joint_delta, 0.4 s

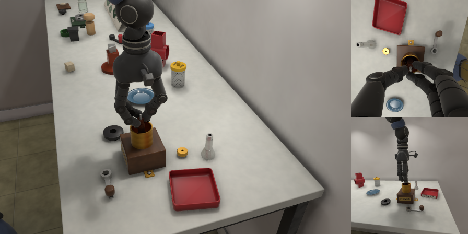R joints -28 133 26 109 -67 31 -32, 684 -476 140, 0 0 -100, -98 22 0, 0, tips 0 -13 176, 15 16 178, -15 3 175. Torso joints 494. Base. Camera 408 -1071 618, 43 68 -59, 85 -53 2

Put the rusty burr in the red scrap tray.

R540523499476470551475500t500509497i500489496m500499500
